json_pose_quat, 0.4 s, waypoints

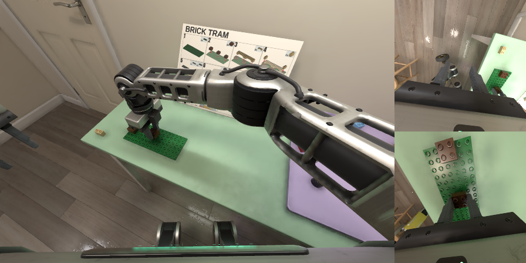R 433 153 43, 0 0 -100, 91 -42 1, 30. L 280 399 171, 0 0 -100, 91 -41 0, 46. Base. Head -1 53. Camera 114 -1 461, 61 -1 -80, -1 -100 0
{"right": {"position": [0.433, 0.153, 0.043], "rotation": [0.003, 0.841, 0.540, 0.001], "gripper": 0.030}, "left": {"position": [0.280, 0.399, 0.171], "rotation": [0.000, -0.840, -0.542, 0.000], "gripper": 0.046}, "base": [0.000, 0.000, 0.000], "head": [-0.013, 0.920]}

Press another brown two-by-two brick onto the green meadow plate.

{"right": {"position": [0.432, 0.152, 0.038], "rotation": [0.001, 0.842, 0.540, 0.001], "gripper": 0.021}}
